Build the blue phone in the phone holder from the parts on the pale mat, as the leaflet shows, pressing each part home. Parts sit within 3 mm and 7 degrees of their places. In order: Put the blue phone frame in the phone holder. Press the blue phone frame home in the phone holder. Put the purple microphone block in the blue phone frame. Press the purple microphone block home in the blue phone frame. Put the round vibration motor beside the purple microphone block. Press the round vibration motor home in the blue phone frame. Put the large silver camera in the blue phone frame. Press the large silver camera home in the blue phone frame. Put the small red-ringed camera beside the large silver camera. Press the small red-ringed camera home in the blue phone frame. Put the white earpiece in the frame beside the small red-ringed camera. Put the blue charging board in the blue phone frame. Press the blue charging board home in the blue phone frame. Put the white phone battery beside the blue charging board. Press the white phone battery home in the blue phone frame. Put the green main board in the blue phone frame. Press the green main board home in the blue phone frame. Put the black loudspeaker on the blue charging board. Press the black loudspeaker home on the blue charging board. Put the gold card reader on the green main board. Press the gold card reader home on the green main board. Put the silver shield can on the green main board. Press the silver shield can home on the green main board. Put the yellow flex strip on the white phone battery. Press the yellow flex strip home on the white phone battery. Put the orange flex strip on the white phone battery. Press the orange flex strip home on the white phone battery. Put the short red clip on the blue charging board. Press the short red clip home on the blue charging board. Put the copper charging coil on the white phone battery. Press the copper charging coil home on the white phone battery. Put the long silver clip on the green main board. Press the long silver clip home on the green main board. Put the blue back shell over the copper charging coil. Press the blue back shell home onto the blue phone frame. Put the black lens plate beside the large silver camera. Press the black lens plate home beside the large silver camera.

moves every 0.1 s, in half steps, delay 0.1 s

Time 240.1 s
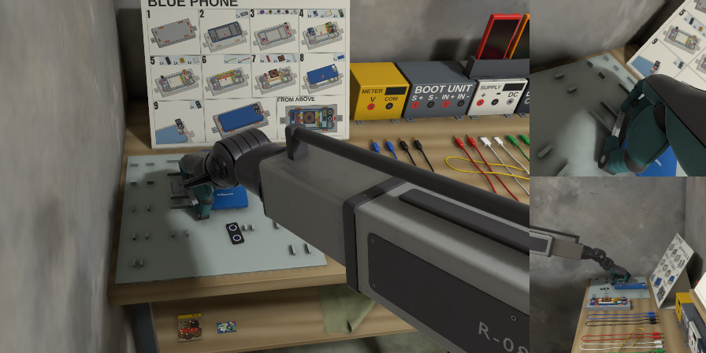C540 R477649397486599505456490589019t517521605i517575606m507536586r492531578l482532570e513594353

Rt500502499i500498499
Rt500502500i500498499m500499498r500499497l501500498
R498500500t500501500m500498496r500499496l501499497
Rt500502499i500497499m500498496r500499496l501499496
Rm500499496r500499496l501499497
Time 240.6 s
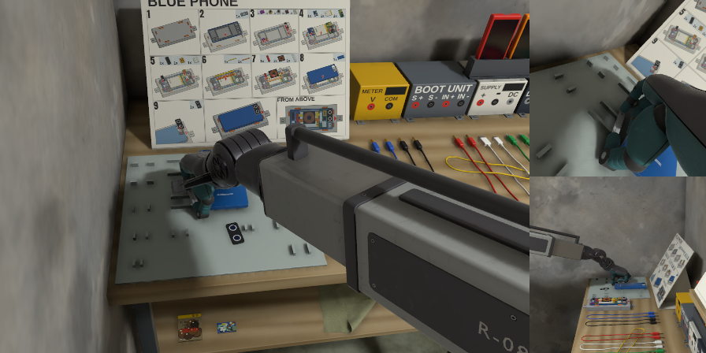C540 R477649398486599504456490589014t517524604i517572605m507534583r492531575l482531567e513594353

Rm500499497r500499496l501500497
Rt500502500m500500497r500499496
R498496500
R498492500
R498490500i500498500
